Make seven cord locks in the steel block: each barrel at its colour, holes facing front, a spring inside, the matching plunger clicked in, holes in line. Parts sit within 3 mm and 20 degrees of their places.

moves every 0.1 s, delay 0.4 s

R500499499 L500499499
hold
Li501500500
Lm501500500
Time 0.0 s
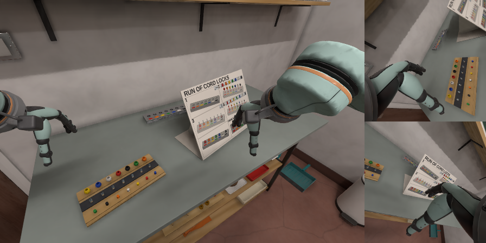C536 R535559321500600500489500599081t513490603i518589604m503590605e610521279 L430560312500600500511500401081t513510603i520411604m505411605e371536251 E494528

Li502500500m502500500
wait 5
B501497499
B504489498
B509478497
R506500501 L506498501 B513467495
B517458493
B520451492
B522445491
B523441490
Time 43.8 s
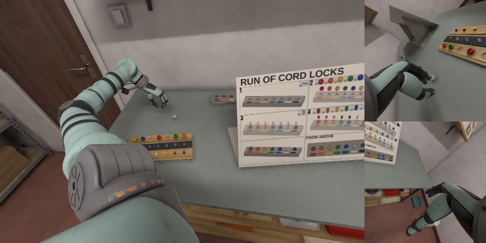C543 R600556230500600500588500547081t513490603i518589604m503590605e591518145 L454605395501600501402500521020t512477605i520444605m505445605e413560332 E562539

hold
hold
B501501496
B503504483
B505509466
B507513452
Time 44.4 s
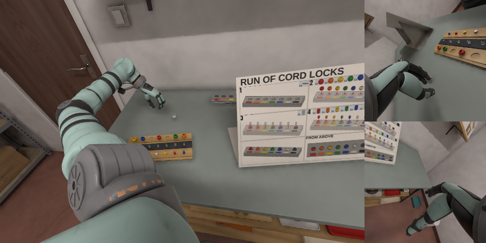C543 R600556230500600500588500547081t513490603i518589604m503590605e590518145 L453604394500600501403500524020t512477605i520444605m505445605e413560332 E562539

B509515442
B510516438
B510515441
B509513449
B506510462
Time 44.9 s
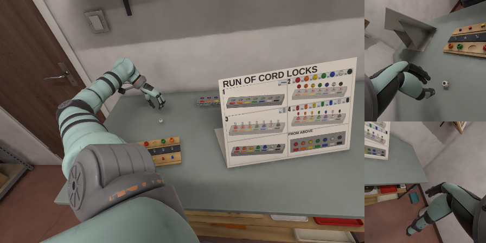C543 R600556230500600500588500547081t513490603i518589604m503590605e591518145 L453605394500600501403500524020t512477605i520444605m505445605e414560332 E562539

B503505480
hold
hold
hold
hold
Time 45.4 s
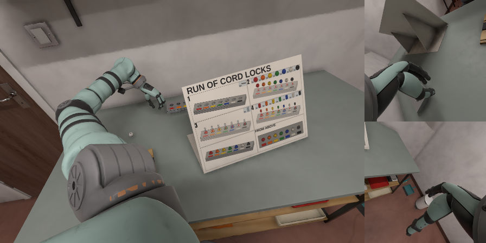C543 R600556230500600500588500548081t513490603i518589604m503590605e590518143 L453605393500600500403499524020t512477605i520444605m505445605e413559331 E562539

hold
hold
hold
hold
L494498495
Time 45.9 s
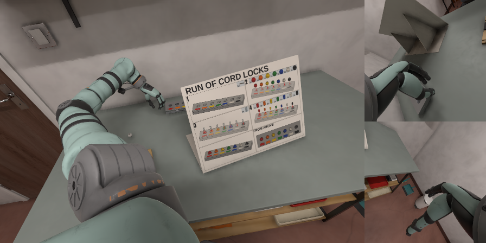C543 R600556230500600500588500547081t513490603i518589604m503590605e590518145 L453605394500600501403500524020t512477605i520444605m505445605e413560332 E562539

L488500491
L481501485
L474501479500501500500
L466502474
L461503470499501500500e480510470
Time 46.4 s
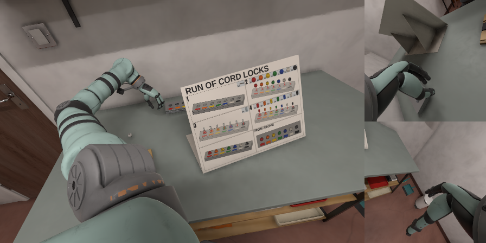C543 R600556230500600500588500547081t513490603i518589604m503590605e590518145 L451605393500600501403500524020t512477605i520444605m505445605e413560331 E562539

L459505469e482512469
L460507470499502500500
L466510474
L474513480499501500500
L485513488
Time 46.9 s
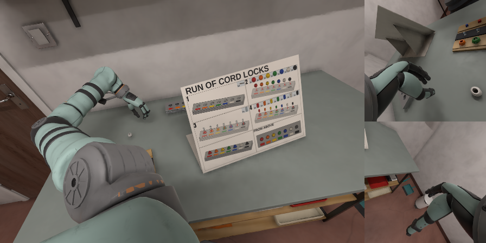C543 R600556230500600500588500547081t513490603i518589604m503590605e591518145 L432607378500600501403500525020t512477605i520444605m505445605e401564315 E562539

L494512495500501500500
L499507498
hold
hold
hold
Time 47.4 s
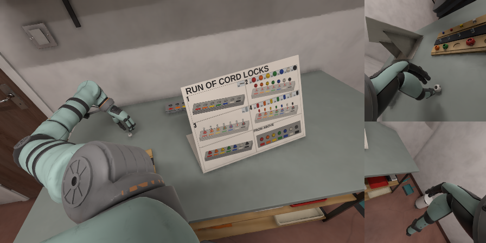C543 R600556230500600500588500547081t513490603i518589604m503590605e591518145 L420614370500600500404500527020t512477605i520444605m505445605e398567307 E562539

L499502499
L499506499500501500500
L500507499
L500507499
L500507499
L500506499
